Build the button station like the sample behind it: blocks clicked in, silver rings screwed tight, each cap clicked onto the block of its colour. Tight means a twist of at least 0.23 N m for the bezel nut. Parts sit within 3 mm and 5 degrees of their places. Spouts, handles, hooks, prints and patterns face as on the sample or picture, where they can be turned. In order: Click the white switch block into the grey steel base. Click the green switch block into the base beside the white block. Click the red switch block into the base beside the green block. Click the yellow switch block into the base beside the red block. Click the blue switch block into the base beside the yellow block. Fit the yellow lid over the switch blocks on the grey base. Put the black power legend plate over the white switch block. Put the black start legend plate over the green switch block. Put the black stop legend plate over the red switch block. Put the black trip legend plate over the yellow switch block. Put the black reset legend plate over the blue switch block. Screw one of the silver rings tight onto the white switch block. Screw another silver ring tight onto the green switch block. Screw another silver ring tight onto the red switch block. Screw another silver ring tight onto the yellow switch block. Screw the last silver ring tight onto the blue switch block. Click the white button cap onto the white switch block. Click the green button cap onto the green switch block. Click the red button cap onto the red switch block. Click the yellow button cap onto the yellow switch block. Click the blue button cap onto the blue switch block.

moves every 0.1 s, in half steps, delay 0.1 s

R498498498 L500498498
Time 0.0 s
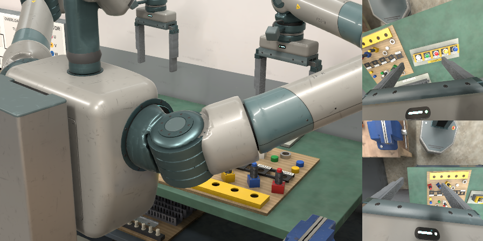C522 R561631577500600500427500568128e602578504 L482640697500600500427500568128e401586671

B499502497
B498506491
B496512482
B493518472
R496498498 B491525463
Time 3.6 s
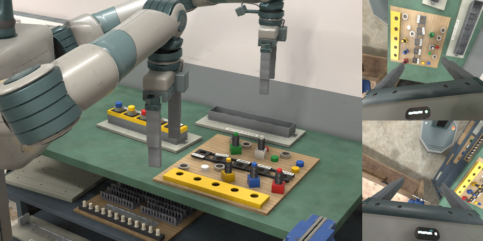C522 R493631524500600500525500597128e449578453 L561640651500600500525500597128e500586710

hold
L498482502500496500500
L498470504500492500460
L497468508500480498460
L497478512500468498460
L496488518500458500460
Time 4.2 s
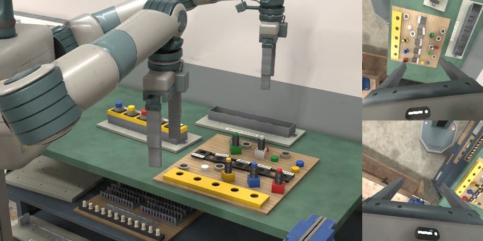C522 R493631524500600500525500597128e449578453 L561637652500600500519500598088e500585710

L498494520500452500460
L498496520500450500460
L498498520502450500489
L498498520502450500500e496496504
L498498520500450500500e496494504
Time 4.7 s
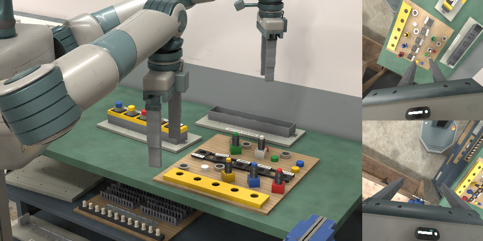C522 R493631524500600500525500597128e449578453 L561636655500600500488500599044e498585711

L498498520500450500500e493494505
L498498522500450500500
L498498520500450500500
L498496520500450500500
L498496520500450500500
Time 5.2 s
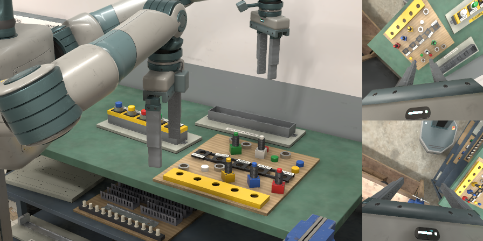C522 R493631524500600500525500597128e449578453 L561636660500600500453500588044e497584713

L498498520500450500500
L498498520500450500500
L498498520500450500500
L498496520500450500500e496494504
L498504520500452500500
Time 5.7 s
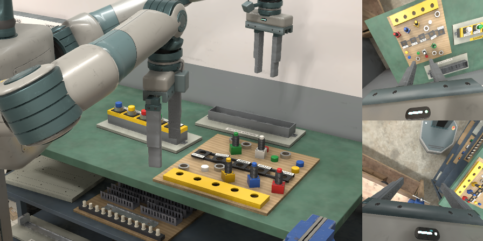C522 R493631524500600500525500597128e449578453 L561636664500600500425500566044e495585715

L496534518500458498500
L497572514502466498500
L497610510502476500500
L497628506500486500500e505550511
L498638502500492500500e505550509
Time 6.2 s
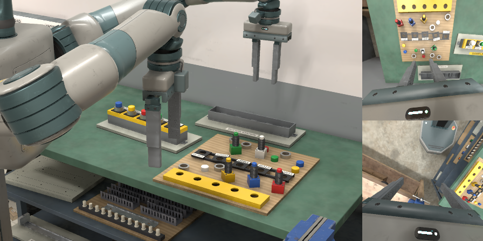C522 R493631524500600500525500597128e449578453 L561648668500600501409499541044e494590719

L496640502
L496634500
L496624500
L498598498
L498568498
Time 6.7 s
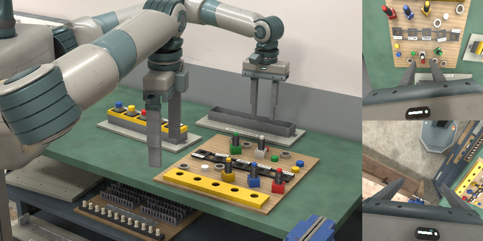C522 R493631524500600500525500597128e449578453 L561674668500600501408499538044e495599720

L498536500
hold
hold
hold
L498498498500498500500
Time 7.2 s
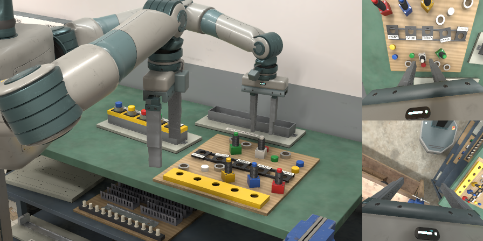C522 R493631524500600500525500597128e449578453 L561684668500600501408500538044e495603720

hold
L498504498
L496516498500498500500
L496534498e507506493
L496554498498496500500
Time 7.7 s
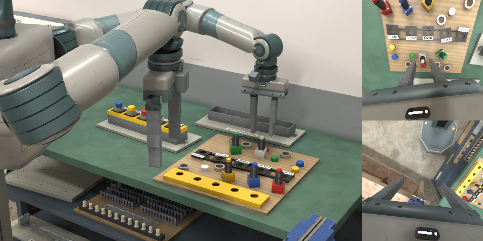C522 R493631524500600500525500597128e449578453 L561686668500600500407500537044e496604720

L496564498
L496562500
L498550500
L498536500
L498522498
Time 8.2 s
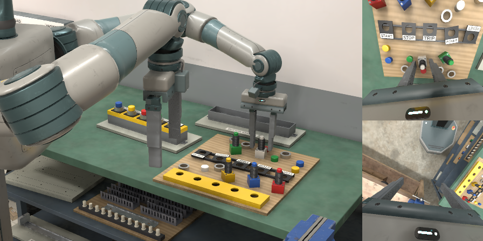C522 R493631524500600500525500597128e449579453 L561698668499600500407500536044e496607719

hold
hold
hold
L496498500500500498460
L496498500500500500460
L498498500500500500460
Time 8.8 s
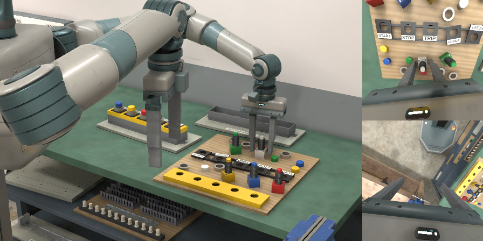C522 R493631524500600500525500597128e449578453 L561700668500600500407500536044e497609719

L498498500500500500490
L498498498500500500490
L498498498500500500490
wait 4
L498478500
L496456500
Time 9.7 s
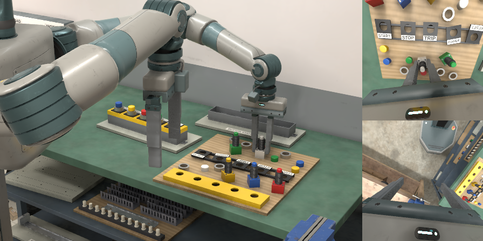C522 R493631524500600500525500597128e449579453 L561700668500600500407500536028e497609719

L495420508
L488394521e482462516
L479390550502504500500e463460535
L468402583502506500500e447468549
L460434611500508500500
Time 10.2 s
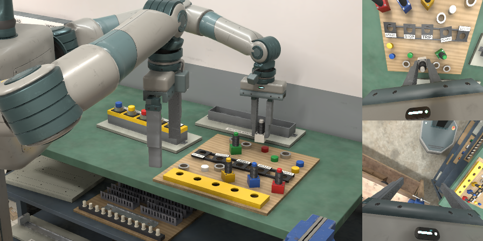C522 R493631524500600500525500597128e449578453 L560685671500600500407500536028e493603723

L454460626500508500500
L451482636500510500500
L449492638502510500500
L449498638502510502500
L449498638502510500500
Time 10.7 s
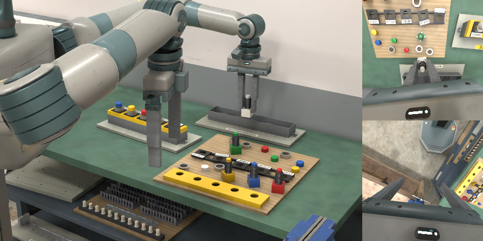C522 R493631524500600500525500597128e449578453 L552676697500600499409501542028e476604737

L449496638502510500500
L449498638502510500500
L451504638502510500500
L451514634500510500500
L457538619500508500500
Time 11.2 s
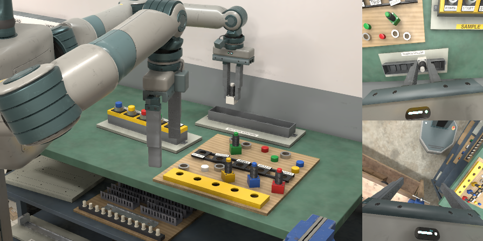C522 R493631524500600500525500597128e449579453 L542677726500600500413500549028e459610747

L463558597502508500500
L476564562
L487554531
L495532510
hold
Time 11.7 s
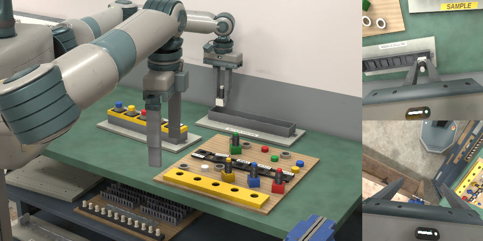C522 R493631524500600500525500597128e449579453 L535688745500600500415500553028e450613750

L498502498
hold
hold
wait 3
L496492496
hold
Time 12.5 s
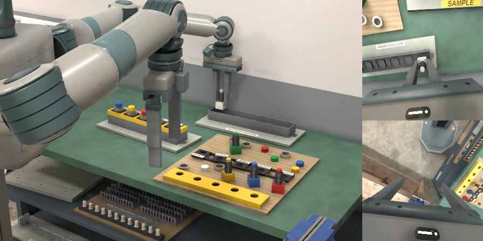C522 R493631524500600500525500597128e449579453 L535690745500600500415500553028e450613751

hold
hold
hold
L498508498
L498520498
L498534498
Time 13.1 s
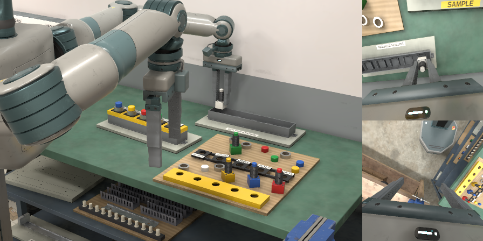C522 R493631524500600500525500597128e449579453 L535689744500600500415500553028e450613751

L498538500
L498532500
L498522500
L498512498
hold
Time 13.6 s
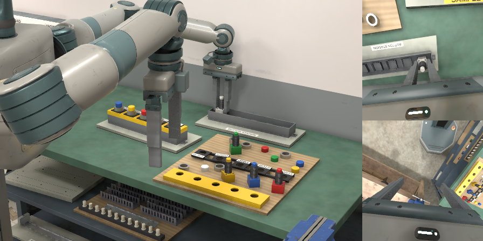C522 R493631524500600500525500597128e449579453 L535697744500600500415500553028e452614750

hold
hold
L496496498498500500500
hold
hold
hold
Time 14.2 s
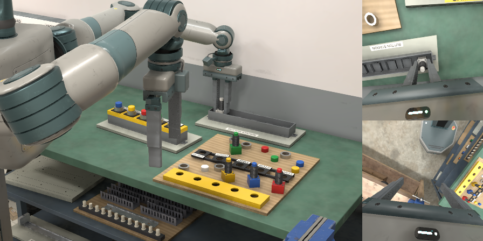C522 R493631524500600500525500597128e449579453 L535697744500600500415500553028e451614750

L496504498
L496512498
L496518498
L496518498
hold
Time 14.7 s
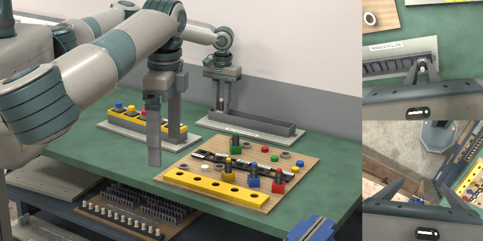C522 R493631524500600500525500597128e449579453 L535698744500600500415500553028e452614750

L496518498
hold
hold
L496524500
L496528498
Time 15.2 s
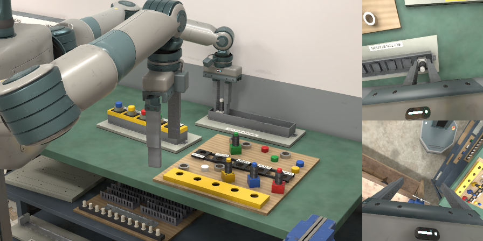C522 R493631524500600500525500597128e449579453 L535698744500600500415500553028e452614750

L496532498
L496536498
L496538498
hold
hold
hold
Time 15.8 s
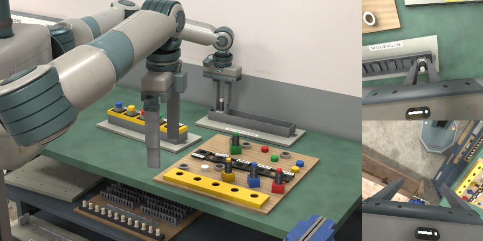C522 R492631524500600500525500597128e449579453 L535698744500600500415500553028e453614750

L496524498
L496512498
L496502498
L496492498
L496490498
hold
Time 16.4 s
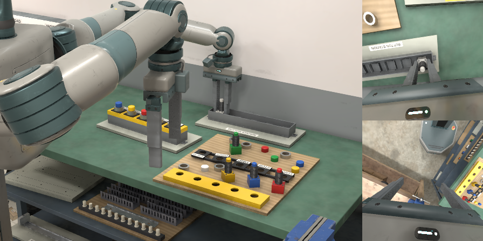C522 R493631524500600500525500597128e449579453 L535698744500600500415500553028e452614750

hold
hold
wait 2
L496496498500500500500
hold
hold
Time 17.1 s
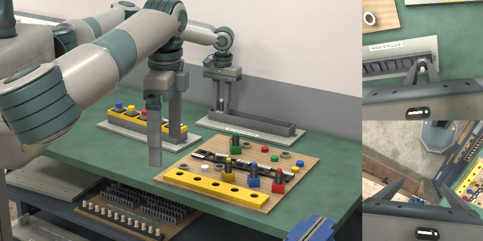C522 R493631524500600500525500597128e449579453 L535698744500600500415500553028e451614750

hold
L498496498
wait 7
L498496498500500500510
L498496498500500500509
hold
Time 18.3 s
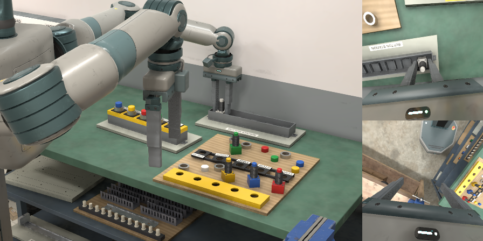C522 R493631524500600500525500597128e449579453 L536698744500600500415500553037e452614750

L496498500
L496496500
L496480500
L496458498
L498426498
L497402494
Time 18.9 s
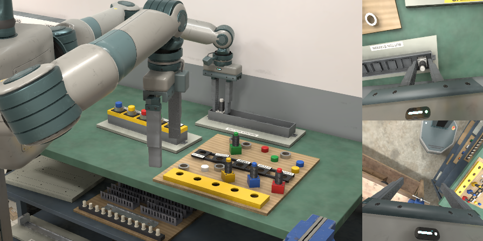C522 R493631524500600500525500597128e449579453 L535695744500600500415500553037e451614750

L499396470500510500500
L504402436500522500507
L507426404500536502500
L509450384500542502500
L510474374500546502500
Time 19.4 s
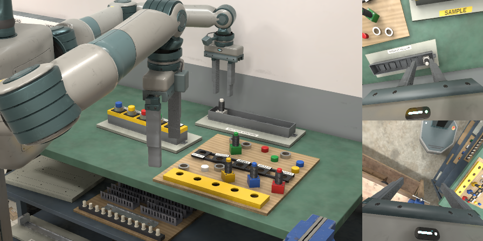C522 R493631524500600500525500597128e449579453 L536676734500600500423500564044e453612749

L510486370500548500500
L510492370500548500500
L508496370500548500500e559484471
L508498370498548500500e565482466
L510500370498548500500e566478464
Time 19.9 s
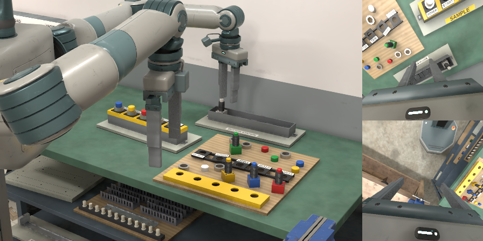C522 R493631524500600500525500597128e449578453 L539674708500600501449499586044e464609745

L510504370498548500500e572486459
L510510372498546500500e573486455
L507524380500542500500e573494453
L506538396500538500500
L503544428500526500500
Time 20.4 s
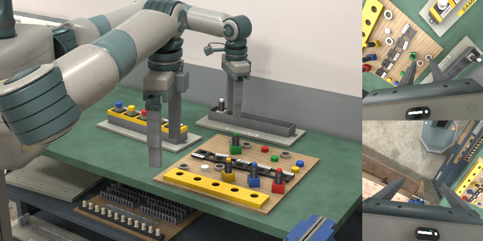C522 R493631524500600500525500597128e449579453 L541676684500600500477500597044e475607738

L502542458498516500500
L500528482
hold
hold
hold
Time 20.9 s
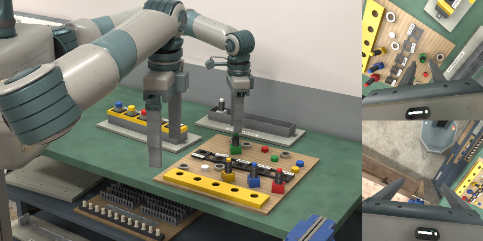C522 R493631524500600500525500597128e449578453 L542684674499600500489500599044e481608734

hold
L498510500
L498526500
L498550500
L498566500
L498570500
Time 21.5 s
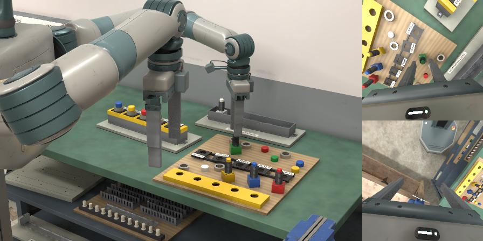C522 R493631524500600500525500597128e449578453 L542689674500600500489500599044e482610733

L498564500
L498548498
L498532498
hold
hold
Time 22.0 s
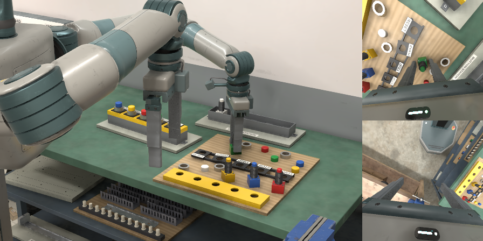C522 R493631524500600500525500597128e449578453 L542701674499600500489500599044e483614732

hold
L498498498500500500460
L498498500500500500460
L498498500500500500467
hold
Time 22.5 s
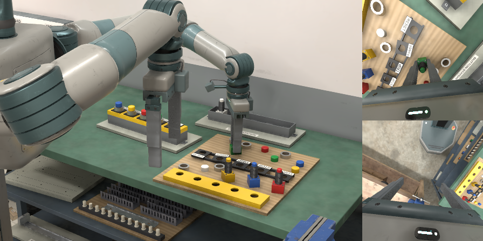C522 R493631524500600500525500597128e449578453 L542701674500600500489500599028e483614732

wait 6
L496482500
Re502504500 L496462500e500482500
L498428500
L500400502500498498500
L499380512500494500500
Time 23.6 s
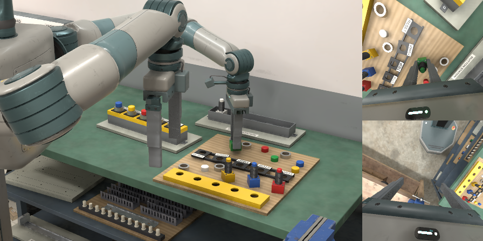C522 R493631524500600500525500597128e449579453 L542696675500600500489500599028e482612733

L499378528500488500500
L501408558500476500500
L504448585500464500500
L506482605502456500500
L508494611502452500500
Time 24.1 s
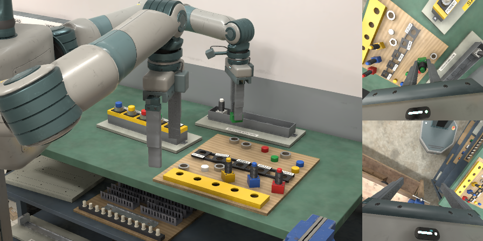C522 R493631524500600500525500597128e449579453 L543676683500600499478501597028e477607737

L507498615502452500500e460502524
L508498613500452500500
L508496613500452500500
L508498613502452500500
L508498613502452500500
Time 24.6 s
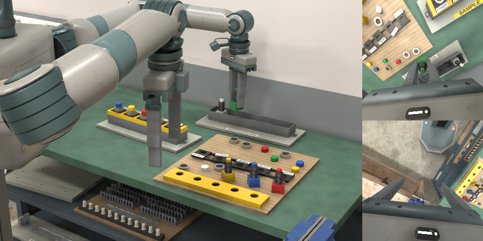C522 R493631524500600500525500597128e449579453 L545676709500600499443501582028e466609743

L508500613502452498500
L506504611502454498500
L506516605502456498500
L503544579502466500500
L501572550502478500500
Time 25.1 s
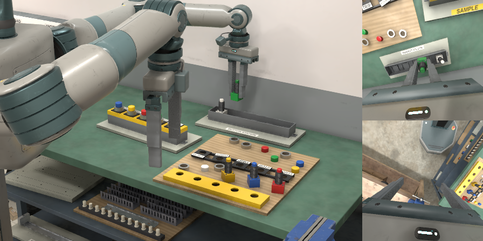C522 R493631524500600500525500597128e449579453 L547677730500600499421500561028e463610745

L500576522
L499560508
L498532500
hold
hold
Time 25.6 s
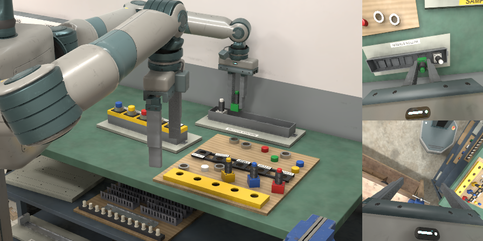C522 R493631524500600500525500597128e449579453 L548690736500600500415500553028e463613745

hold
hold
L498512498
L498524498
L498536500
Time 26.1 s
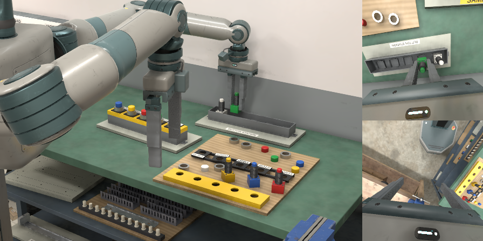C522 R493631524500600500525500597128e449579453 L548691736500600500415500553028e463613745

L498538500e513502495
L498536500e510502497
L498532498e511500495
L498530498
L496528500
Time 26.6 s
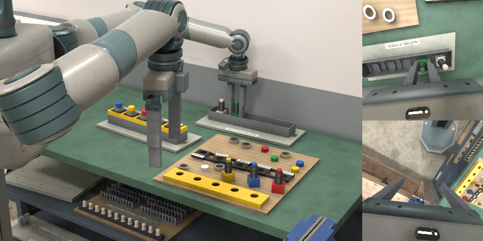C522 R493631524500600500525500597128e449579453 L548699736500600500415500553028e465613744

L498534500
L496542500
L496546500
L496542500
L496532500500500500500
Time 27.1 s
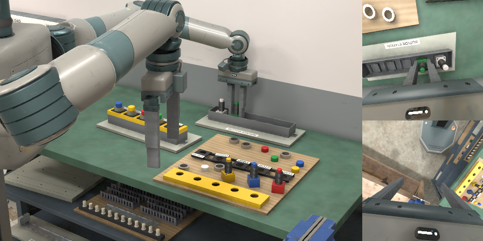C522 R492631524500600500525500597128e449579453 L548699736501600500415500553028e466613744

L496518500
L496504500
L496494500
L496492500
hold
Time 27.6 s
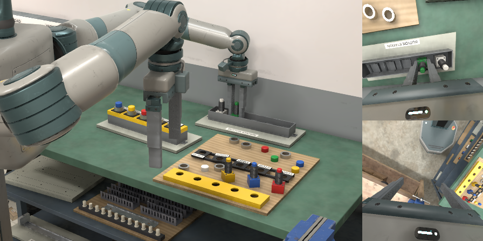C522 R493631524500600500525500597128e449579453 L548699736500600500415500553028e464614745

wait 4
L496496498
hold
hold
hold
L496496500500500500510
